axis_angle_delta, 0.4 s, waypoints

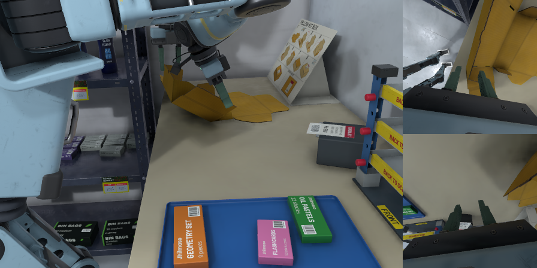R 494 -73 150, 35 -17 -92, 45 89 0, 40. L 489 211 196, -4 2 -100, 94 -34 -4, 40. Base. Camera -72 -806 454, 50 77 -40, 82 -56 -5

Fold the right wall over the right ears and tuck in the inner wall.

right position: 0.0 0.0 0.0
left position: 0.2 0.3 -3.8; rotation: 0.39 0.85 -0.36 3.7; gripper: 1.6
base: 0.0 0.0 0.0
